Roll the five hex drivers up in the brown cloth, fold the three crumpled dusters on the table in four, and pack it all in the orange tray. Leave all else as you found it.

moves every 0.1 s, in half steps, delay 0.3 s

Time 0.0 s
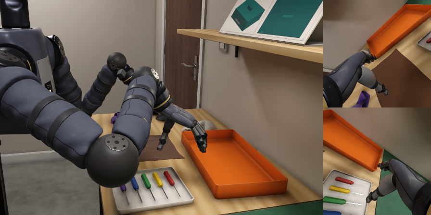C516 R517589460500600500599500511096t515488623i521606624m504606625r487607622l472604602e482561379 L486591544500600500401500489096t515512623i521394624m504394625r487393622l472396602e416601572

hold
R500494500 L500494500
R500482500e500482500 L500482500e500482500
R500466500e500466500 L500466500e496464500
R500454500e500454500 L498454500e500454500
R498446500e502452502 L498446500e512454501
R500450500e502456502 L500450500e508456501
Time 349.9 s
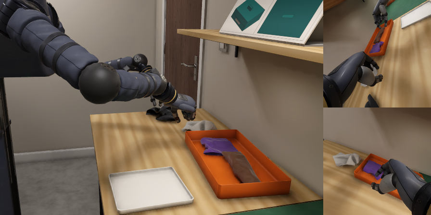C516 R521591527501588547596486525011t515528624i515566625m507544574r490541566l479539559e466537425 L497595597513598488426518564010t515471624i515435625m506456574r490460566l478461560e398569630

R467498484525492510500 L503492538500470500500
R467500486523492510500 L505492538500470500500
R469500486523492510500 L503492538500470500500
R469500486523492510500 L505490538500470500500
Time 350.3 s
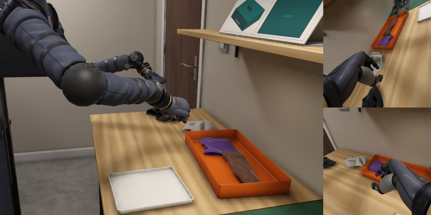C516 R514589524492578562595488528011t515528624i515566625m507544574r490541566l479539559e460536418 L498593606515598492413518546010t515471624i515435625m506456574r490460566l478461560e395570631

R471500486524494508500 L503492536500470500500
R475500488522494508500 L504494530500474500500
R477500490518494507500 L502494524502480500500
R486498493512496503500 L503496518502486500500
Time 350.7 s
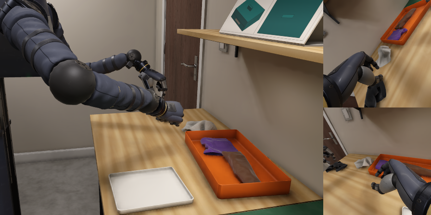C516 R507588522484565574595489531011t515528624i515566625m507544574r490541566l479539559e455534413 L499591614517598495405517526010t515471624i515435625m506456574r490460566l478461560e393570630

R492500497506498502500 L501498510500492500500
R494502500 L500500504
hold
L500500500
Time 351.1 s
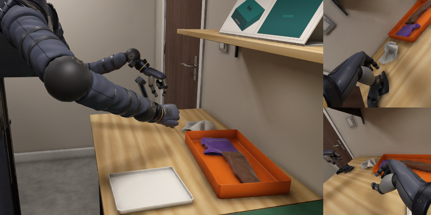C516 R503588520479558579594489532011t515528624i515566625m507544574r490541566l479539559e455531411 L499590618517598497403517515010t515471624i515435625m506456574r490460566l478461560e392571630

hold
Lt500502500i500498500
L502500500502500502500
L504502500502502504500
L508506499504506506500
L512508501503510508500
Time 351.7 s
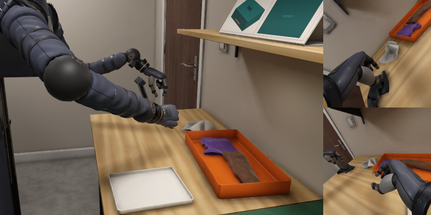C516 R503588520479558579594490533011t515528624i515566625m507544574r490541566l479539559e455531411 L500590618517599498402517515012t515472624i515434625m506456574r490460566l478461560e393571630

L516510501505514512500
L520514499507516515500
L522516500509516517500
L524518500509518519500
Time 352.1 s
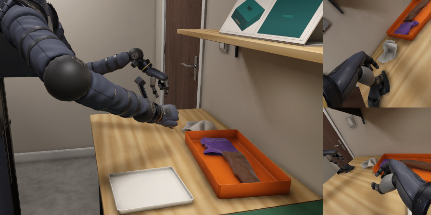C516 R503588520479558579594489533011t515528624i515566625m507544574r490541566l479539559e455531411 L502592618510600499403510522013t515473624i515434625m506456574r490460566l478461560e398569631

L524516500509518519500
L524516500509518519500
L524516500509520519500
L524516500509520519500
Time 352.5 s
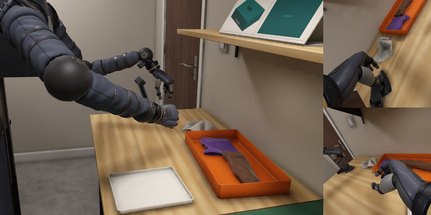C516 R503588520479558579594490533011t515528624i515566625m507544574r490541566l479539559e455531411 L506596619497600505406495534013t515473624i515434625m506456574r490460566l478461560e409565631

L524518498509518517500
L524518498511518517500
L522518498511518519500
L522518500509518519500
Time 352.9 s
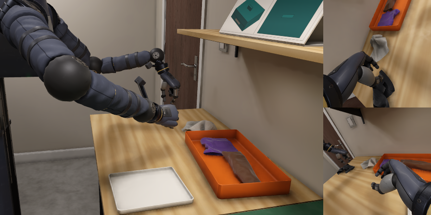C516 R503588520479558579594490533011t515528624i515566625m507544574r490541566l479539559e455531411 L511599619484598513414480546013t515473624i515434625m506456574r490460566l478461560e421560629

L522520500509518519500
L522522500509520517500
L518526497509518515500
L514530497509514513500
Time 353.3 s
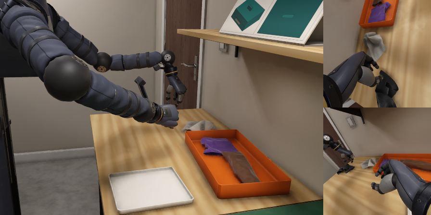C516 R503588520479558579594490533011t515528624i515566625m507544574r490541566l479539559e455531411 L515604619473594522425465556013t515473624i515434625m506456574r490460566l478461560e434553623

L512534499509512511500
R500498500 L512538501509510509500
L510540499508510507500
L508538499508510505500
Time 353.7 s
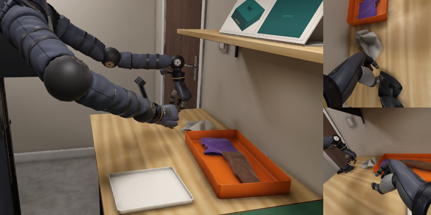C516 R503588520479558579594490533011t515528624i515566625m507544574r490541566l479539559e455531411 L519610619466589531436454561013t515473624i515434625m506456574r490460566l478461560e444547616

L506530500506506504500
L502520500504504504500
hold
L498504500502502500500
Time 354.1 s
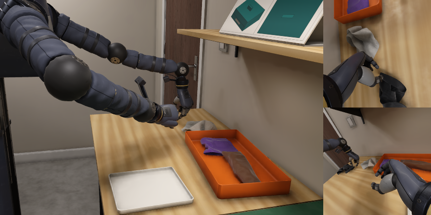C516 R503588520479558579594490533011t515528624i515566625m507544574r490541566l479539559e455531411 L520618620464585538442448563013t515473624i515434625m506456574r490460566l478461560e453539605

hold
hold
hold
hold
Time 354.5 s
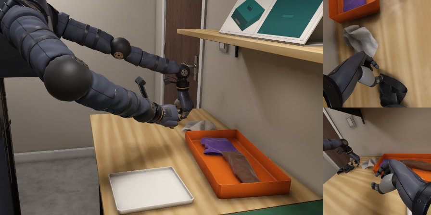C516 R503588520479558579594490533011t515528624i515566625m507544574r490541566l479539559e455531411 L520619619464585540443447563013t515473624i515434625m506456574r490460566l478461560e455536602

L500500500
hold
hold
L498502500
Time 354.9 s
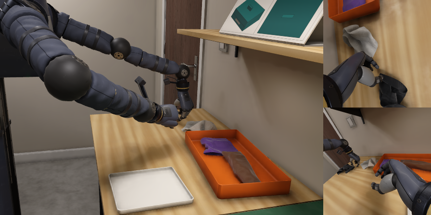C516 R503588520479557579594490533011t515528624i515566625m507544574r490541566l479539559e455531411 L520619619464585540443447563013t515473624i515434625m506456574r490460566l478461560e455536602

L498504498
L498504500502500502500
L498502500e503494492
hold
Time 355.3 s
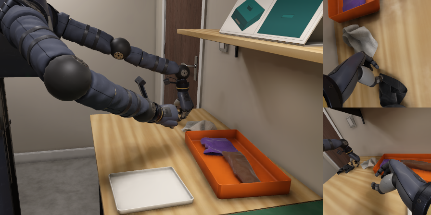C516 R503588520479558579594490533011t515528624i515566625m507544574r490541566l479539559e455531411 L520619619464585540443447563013t515473624i515434625m506456574r490460566l478461560e455536602

hold
hold
hold
R500500500 L502502504496500498500e487512515
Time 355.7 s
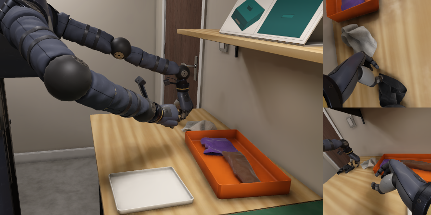C516 R503588520479558579594490533011t515528624i515566625m507544574r490541566l479539559e455531411 L520619619464584540444446562013t515473624i515434625m506456574r490460566l478461560e456536601

L499504508494500496500e474532534
L493504512494500496500e467542542
L489502513496500496500e467538538
L487500513
L489500511
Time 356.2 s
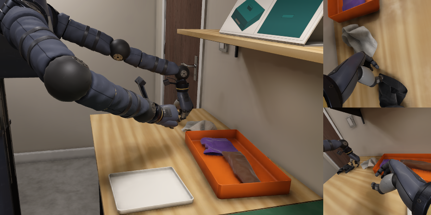C516 R503588520479557579594490533011t515528624i515566625m507544574r490541566l479539559e455531411 L520620620465586538443448564013t515473624i515434625m506456574r490460566l478461560e451541606

L491500509
L493500508498500500500
L496500506
hold
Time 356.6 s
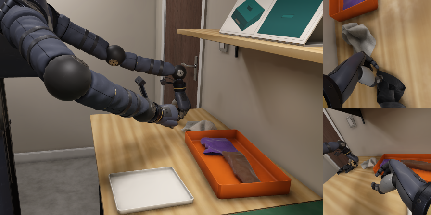C516 R503588520479558579594489533011t515528624i515566625m507544574r490541566l479539559e455531411 L517620623467587537442450564013t515473624i515434625m506456574r490460566l478461560e447545611

hold
hold
hold
L500498500t500495500i500504500
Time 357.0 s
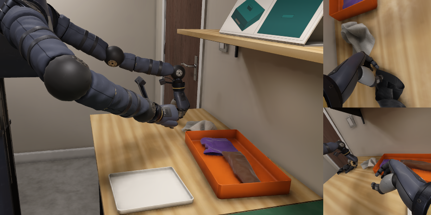C516 R503588520479558579594490533011t515528624i515566625m507544574r490541566l479539559e455531411 L516620624467587536442451565013t515473624i515434625m506456574r490460566l478461560e446546612

L500496500
L500496500t500495500i500505500
L500496500t500496500i500505500
Lt500496500i501505500
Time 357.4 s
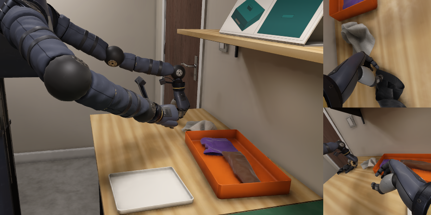C516 R503588520479558579594490533011t515528624i515566625m507544574r490541566l479539559e455531411 L517620623467587536442451565008t515469624i515436625m506456574r490460566l478461560e446546612

L500496502t500496500i501505500
Lt500496500i501505500
Lt500496500i500505500
Lt500496500i500505500
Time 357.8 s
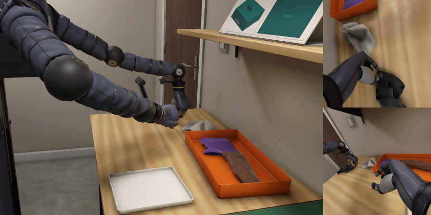C516 R503588520479558579594490533011t515528624i515566625m507544574r490541566l479539559e455531411 L517619624467587537442451565001t515465624i516442626m506456574r490460566l478461560e446546612

Lt500496500i501505499
Lt500495500i501506499
Lt500494500i501506499
Lt500493500
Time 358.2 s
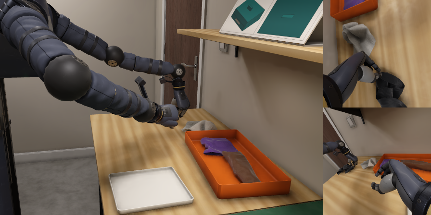C516 R503588520479558579594490533011t515528624i515566625m507544574r490541566l479539559e455531411 L517619624467587536442451565000t515461625i516447626m506456574r490460566l478461560e446546612

Lt500493499
Lt501489496i501509497m500500499r500500499
Lt502480493i503517493m500500497r500500497l501500497
Lt503474490i504523489
